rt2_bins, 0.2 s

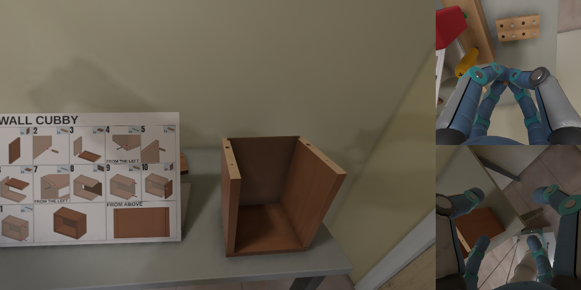R 467 -265 337, 52 24 -82, -74 -35 -58, 70, tips 0 -42 123, 42 0 124, 0 42 123, -42 0 123. L 120 737 269, 0 2 -100, -85 53 1, 1, tips 0 4 121, 6 0 121, 0 -11 121, -7 0 121. Base. Head 21 30. Camera 160 33 378, 81 31 -50, 36 -93 0

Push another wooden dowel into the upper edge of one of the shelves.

0 128 128 128 128 128 128 113 128 128 128 128 128 128 128 128 128 128 128 128 144 94 130 127 127 105 255 128 128 128 128 128 128 128 128 128 128 128 128 128 128 128 128 128
